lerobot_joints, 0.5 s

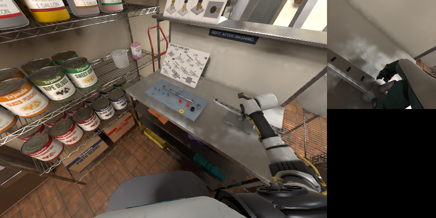R joints 10 50 84 23 -70 45, 451 -612 957, -1 -1 -100, 68 -73 0, 38, tips 15 18 124, 24 71 126, 6 71 126, -10 43 56, -22 42 51. Torso joints 425. Base. Camera 70 -17 1525, 65 -8 -75, -13 -99 0
{"j1.pos": 10.4, "j2.pos": 50.3, "j3.pos": 83.9, "j4.pos": 23.2, "j5.pos": -69.7, "j6.pos": 45.3, "grip.pos": 39, "thumb_x.pos": 15.2, "thumb_y.pos": 18.3, "thumb_z.pos": 124.5, "index_x.pos": 24.3, "index_y.pos": 70.9, "index_z.pos": 125.6, "middle_x.pos": 6.0, "middle_y.pos": 71.1, "middle_z.pos": 125.6, "ring_x.pos": -9.9, "ring_y.pos": 43.2, "ring_z.pos": 56.0, "little_x.pos": -21.7, "little_y.pos": 41.9, "little_z.pos": 50.7, "t1.pos": 424.6, "forward.pos": 0.0, "left.pos": 0.0, "turn_left.pos": 0.0}

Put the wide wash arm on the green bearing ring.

{"j1.pos": 12.6, "j2.pos": 52.3, "j3.pos": 88.8, "j4.pos": 25.5, "j5.pos": -75.9, "j6.pos": 45.4, "grip.pos": 60, "thumb_x.pos": 15.1, "thumb_y.pos": 10.2, "thumb_z.pos": 124.5, "index_x.pos": 23.8, "index_y.pos": 82.1, "index_z.pos": 125.6, "middle_x.pos": 6.2, "middle_y.pos": 82.2, "middle_z.pos": 125.6, "ring_x.pos": -9.9, "ring_y.pos": 41.2, "ring_z.pos": 59.0, "little_x.pos": -21.7, "little_y.pos": 40.9, "little_z.pos": 53.8, "t1.pos": 424.5, "forward.pos": -0.1, "left.pos": -0.1, "turn_left.pos": 0.0}
